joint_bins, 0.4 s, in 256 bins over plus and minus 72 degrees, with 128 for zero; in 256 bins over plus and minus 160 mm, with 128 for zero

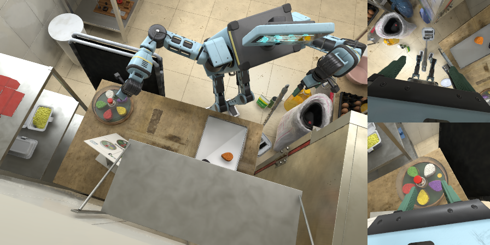R joints 105 138 -84 100 -116 92 105, -20 -792 970, -45 -39 -80, -62 78 -3, 62. L joints 147 14 -71 83 -63 116 -100, 430 40 1202, 0 0 -100, 0 -100 0, 110. Torso joints 373. Base. Camera 721 -720 2247, -32 15 -94, 38 92 1

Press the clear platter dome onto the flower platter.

done
